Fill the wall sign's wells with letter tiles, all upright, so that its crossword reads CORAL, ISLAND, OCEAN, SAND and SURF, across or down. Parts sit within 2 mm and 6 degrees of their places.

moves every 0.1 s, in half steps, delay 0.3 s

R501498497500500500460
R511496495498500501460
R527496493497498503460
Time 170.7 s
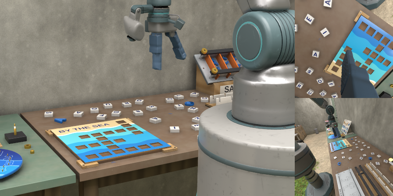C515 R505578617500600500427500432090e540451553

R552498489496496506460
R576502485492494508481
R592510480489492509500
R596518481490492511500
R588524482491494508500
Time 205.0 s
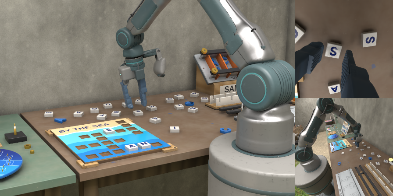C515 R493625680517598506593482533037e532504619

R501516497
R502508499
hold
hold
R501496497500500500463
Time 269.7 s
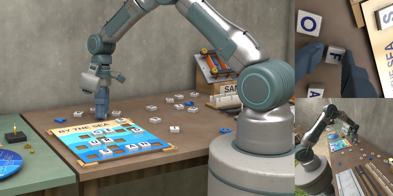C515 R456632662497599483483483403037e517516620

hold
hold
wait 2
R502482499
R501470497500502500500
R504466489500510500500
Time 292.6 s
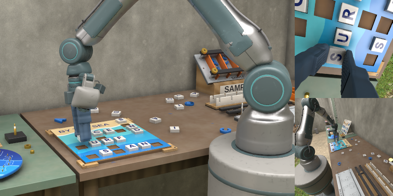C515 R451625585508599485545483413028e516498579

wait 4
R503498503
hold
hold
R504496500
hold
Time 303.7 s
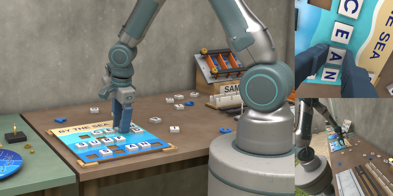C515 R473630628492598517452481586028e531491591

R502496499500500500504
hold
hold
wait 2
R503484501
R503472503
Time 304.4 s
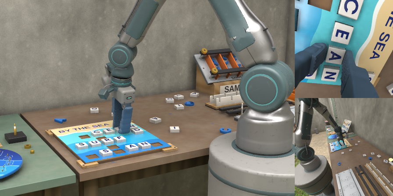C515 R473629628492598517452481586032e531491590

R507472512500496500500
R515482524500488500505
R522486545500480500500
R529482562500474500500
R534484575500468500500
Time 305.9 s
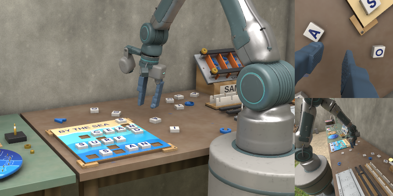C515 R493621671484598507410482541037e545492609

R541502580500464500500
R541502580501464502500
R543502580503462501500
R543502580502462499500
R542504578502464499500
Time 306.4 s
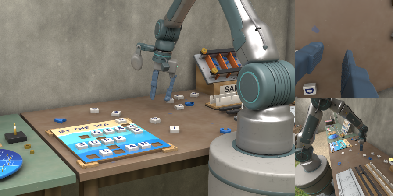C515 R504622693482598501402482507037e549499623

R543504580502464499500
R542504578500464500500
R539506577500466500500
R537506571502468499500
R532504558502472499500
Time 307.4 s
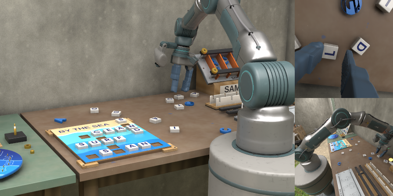C515 R525625733485598490416482449037e556528652

R499498498500500500500
hold
R501498497
R500498496
R498508496500498500500
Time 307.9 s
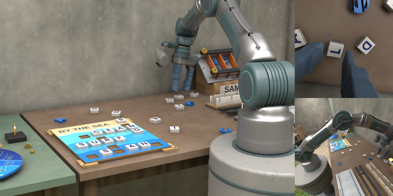C515 R526625734485598490416483448037e557529653

R499518498
R499524498
R501522497
R501516497
R501508497
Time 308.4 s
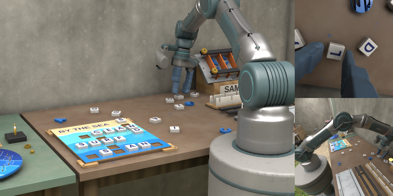C515 R526629734486598490417482447037e556531654

hold
hold
R498496496502500499463
hold
hold
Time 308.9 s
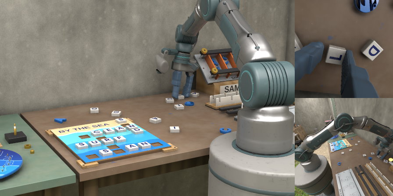C515 R526632734485598490417482447037e556532654

R501498497
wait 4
R500498496
hold
R498498496
R498498496
hold
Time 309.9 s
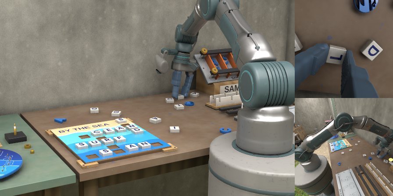C515 R526632734486599491417483447028e556531654

R500496496
R500484496
R500470496
R496468486501496502500
R492476471500492500500
R483482444500486500500
R477486421500480500500
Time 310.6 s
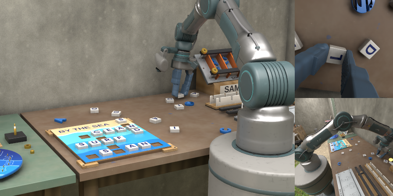C515 R525628733486599491417483447028e556528652

R473486403500474500500
R470488395498472501500
R469488392498472501500
R468488390497472499500
R468488390499472498500
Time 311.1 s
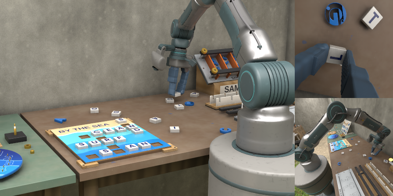C515 R521625717487599489426483435028e554517644

R469488392498470501500
R471488391498470501500
R471490391498472501500
R468492390498472501500
R469492392498472501500
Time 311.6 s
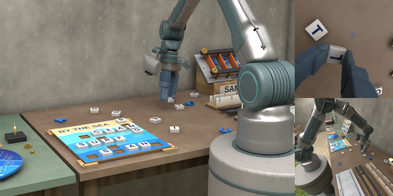C515 R511622686491599486448483416028e549500625

R469492392500470500500
R469492392500470500500
R469494392497472499500
R471496391497472499500
R469496392498470501500
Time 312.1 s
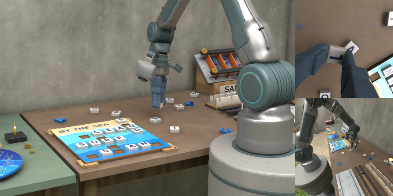C515 R503621656495599484473484405028e546491609

R469496393498470501500
R469498393498472501500
R469500393498472501500
R469502392498470501500
R469502392498470501500
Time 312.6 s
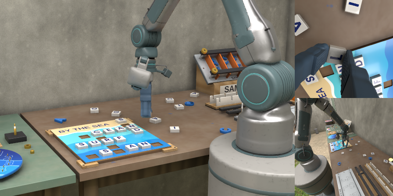C515 R494621627501599483499483401028e542487595

R469502393498470501500
R468502396496472502500
R470504400496474502500
R472506405498474501500
R477510421498478501500
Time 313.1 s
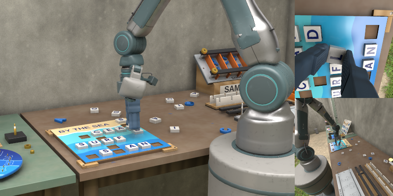C515 R486622598505599485527484405028e538486583

R481512436498482501500
R487510460498490501500
R493506479498494501500
R499500492
hold
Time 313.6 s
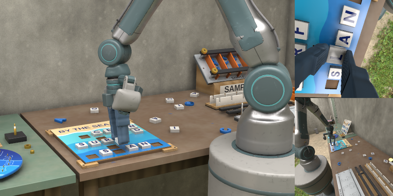C515 R479625577509599485546483413028e532488575

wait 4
R503498501
R503498503
hold
hold
hold
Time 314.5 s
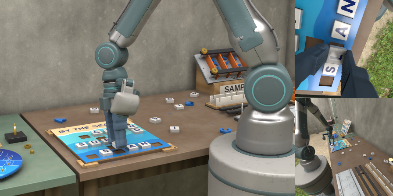C515 R478625575509598485547482414028e531488575

R502502499498500501500
R502508499
R502510499
R504510498
R504510498
R503510501
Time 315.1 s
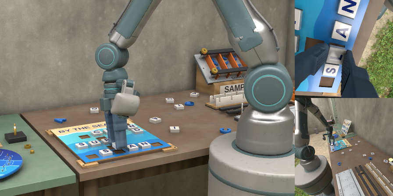C515 R478627575508598484547482414028e530488575

R503506501
R502504499
R502502499
hold
hold
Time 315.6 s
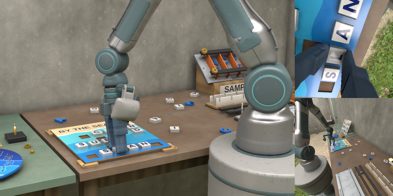C515 R478630575509598484547482414028e528490575

hold
R502498499497500499510
R502498499497500499504
hold
R503500501
R503500501500500500500
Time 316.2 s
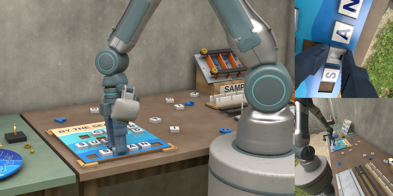C515 R478630575509598483547481414031e528490576

hold
hold
R503500501
hold
R504498500
R504486500
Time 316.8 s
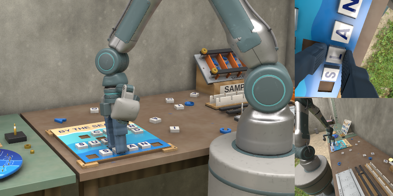C515 R478630575508598484547482414031e528490575

R503472503
R507472512500498500500
R514480529501496497505
R524484551501494497500
R531484572503492497500
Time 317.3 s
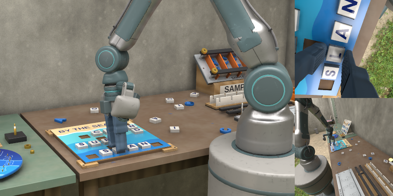C515 R479626576508598484547482414032e531488575

R540484587505488496500
R543486595504488494500
R544488598504488494500
R545490600506486493500
R545490600506486493500
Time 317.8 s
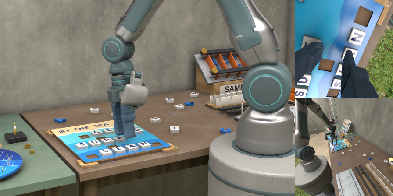C515 R486622593513598486553481417037e536487582

R545492600507486495500
R543492601507488495500
R545492600506488493500
R545492600506486493500
R544492603508486494500
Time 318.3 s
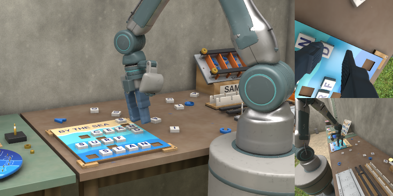C515 R498620620518598491562482424037e540487592

R544492603508486494500
R543494601507486495500
R543494601507486495500
R543496601508486494500
R543496601508486494500
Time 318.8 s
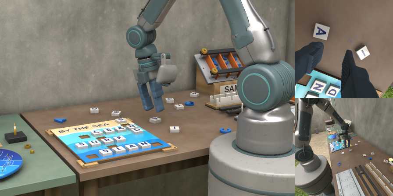C515 R509619648524597498570481431037e542490602

R543496601507488497500
R543496601507488497500
R542496602509486496500
R541498600508486494500
R541498600507486495500
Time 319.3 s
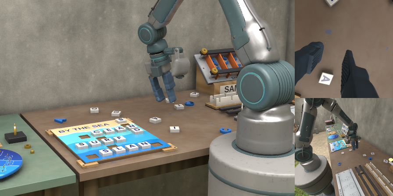C515 R521618675527596505577482438037e545494614

R542498602507486497500
R542498602509486496500
R541500600509486496500
R539500601509488496500
R542500602509488496500
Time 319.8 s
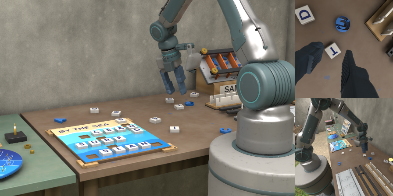C515 R533618702529595514583482447037e548501626

R541500600507486497500
R538500595508486499500
R533504586508488499500
R527512567507492497500
R518520547506494498500
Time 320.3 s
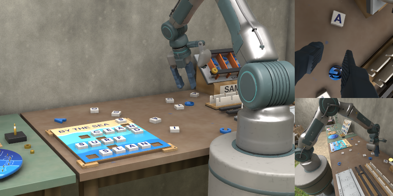C515 R543618727530593522588482455037e552509636

R508520525
R502514510
R501506502
hold
hold
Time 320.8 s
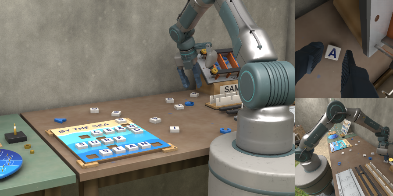C515 R550623744530591527590482461037e554519645

hold
hold
hold
R498496494
hold
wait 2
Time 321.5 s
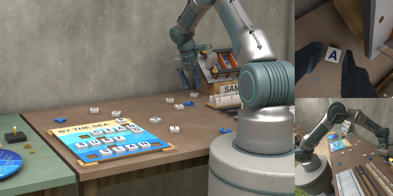C515 R550623744530591528590483461037e554519645

R501508502500502500500
R504518505500504500500
R505524507
R504520505
R503512503
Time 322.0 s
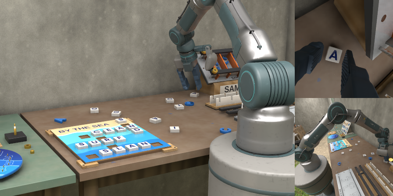C515 R550626744530591527590482459037e554521647

R503506501
R500502500
hold
hold
R501496497500500500463
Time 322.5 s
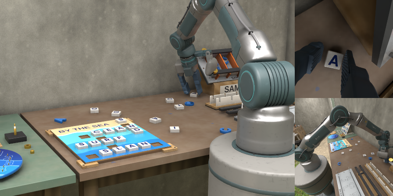C515 R550630746530591527590482459037e554523649

hold
hold
hold
hold
hold
R497482493
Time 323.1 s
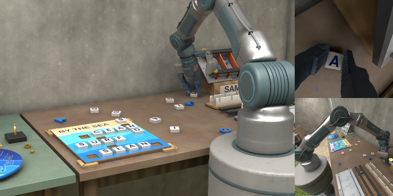C515 R550630746530591527590482459027e554523649

R494466485
R491452480
R489450474500498500500
R477462447500494500500
R463478418500488500500
R454488402500484500500
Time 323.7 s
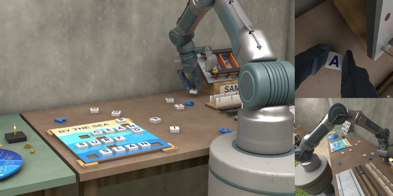C515 R549623743530591527590483459027e554517644

R453492401498484501500
R456494402498484501500
R456494402498484501500
R456494402498484501500
R454494402498484501500
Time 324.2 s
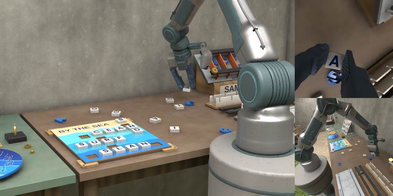C515 R538619721526591531594483471027e551502628

R454494402498484501500
R453496401500484500500
R453496401500484500500
R454496402498482501500
R456498402497482499500
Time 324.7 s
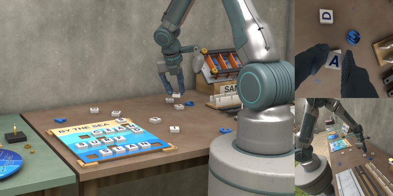C515 R527618698522591535597483484027e549494615

R454500402498484501500
R452500403498484501500
R455500404498484501500
R454500402498484501500
R454500402498482501500
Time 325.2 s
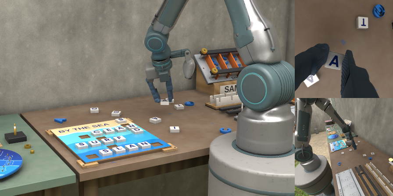C515 R514618671516591538598483500027e546488600

R454502402498482501500
R455502404498484501500
R453504405498484501500
R452504403498484501500
R452504403498484501500
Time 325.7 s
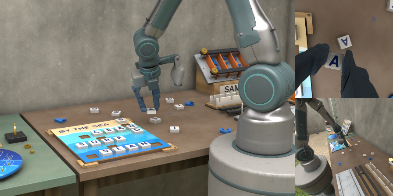C515 R500618643509591540597483517027e544484585

R454504402498484501500
R455506404498482501500
R453506405498482501500
R454506409497484499500
R457508414497486499500
